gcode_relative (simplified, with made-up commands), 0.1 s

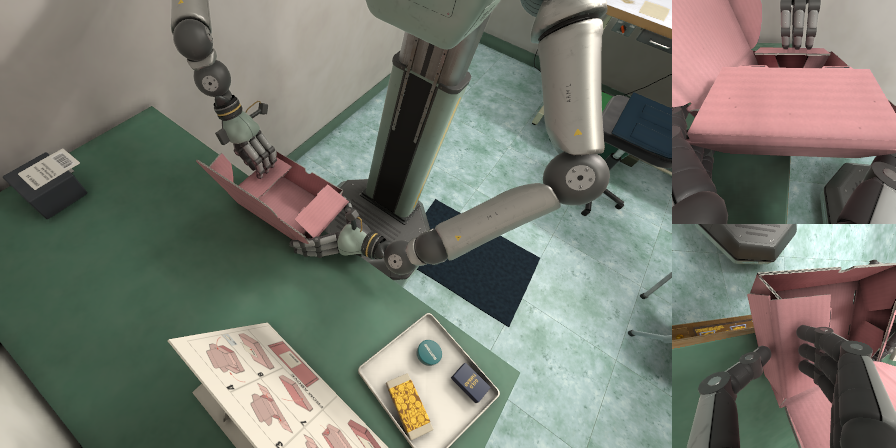R 468 -153 860, -2 43 -90, -4 90 43, 30, tips 0 -24 145, 23 23 147, 0 24 147, -23 24 147. L 474 52 809, 10 -96 -25, -99 -8 -7, 126, tips 0 101 126, 23 -98 132, 0 -85 139, -23 -83 141. Base. Camera 867 364 1577, -46 -30 -84, -63 78 7

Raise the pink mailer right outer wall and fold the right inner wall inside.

T1 G91 G1 X0.0 Y-1.2 Z-2.3 A0.0 B0.0 C0.0 S29.0
T1 M100 (middle) 0.0 -1.2 0.4
T2 M100 (index) 0.0 -1.4 -0.4
T2 M100 (ring) 0.0 -1.6 -0.5
